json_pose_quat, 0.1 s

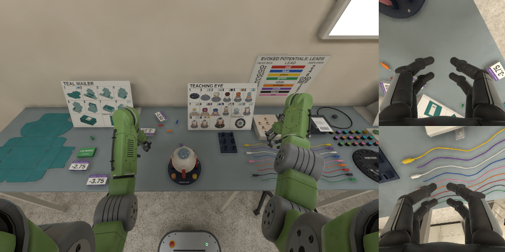R 541 -446 126, -15 3 -99, -20 -98 0, 18, tips 19 -17 147, 18 17 147, -18 17 146, -18 -17 146. L 501 247 126, 5 5 -100, -71 70 0, 31, tips 18 24 147, 18 -23 147, -18 -24 146, -18 24 146. Base. Head 0 50. Camera 111 -1 786, 64 0 -77, 0 -100 0
{"right": {"position": [0.541, -0.446, 0.126], "rotation": [0.005, -0.992, 0.098, 0.077], "gripper": 0.018, "thumb": [0.019, -0.017, 0.147], "index": [0.018, 0.017, 0.147], "middle": [-0.018, 0.017, 0.146], "ring": [-0.018, -0.017, 0.146]}, "left": {"position": [0.501, 0.247, 0.126], "rotation": [0.033, -0.385, 0.922, 0.013], "gripper": 0.031, "thumb": [0.018, 0.024, 0.147], "index": [0.018, -0.023, 0.147], "middle": [-0.018, -0.024, 0.146], "ring": [-0.018, 0.024, 0.146]}, "base": [0.000, 0.000, 0.000], "head": [0.001, 0.873]}

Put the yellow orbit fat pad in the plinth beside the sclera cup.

{"done": true}
